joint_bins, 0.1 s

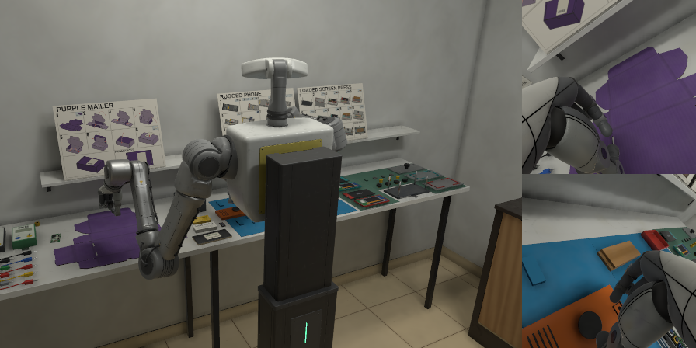R joints 82 29 -105 113 62 -97 166, 558 -82 64, 0 0 -100, 51 -86 0, 25, tips 15 22 122, 17 79 124, 7 47 80, -11 44 71. L joints 5 20 21 136 19 -108 10, 456 461 154, 0 0 -100, -97 -24 0, 4, tips 17 -36 122, 19 -66 124, 7 -47 81, -11 -43 71. Torso joints 819. Base. Camera -1135 665 896, 83 -43 -35, -45 -89 2

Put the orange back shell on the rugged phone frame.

126 126 127 123 126 130 127 61 128 128 128 128 128 128 128 128 128 128 128 128 128 128 128 128 128 128 128 11 128 128 128 128 128 128 128 128 128 128 128 128 128 128 128 128
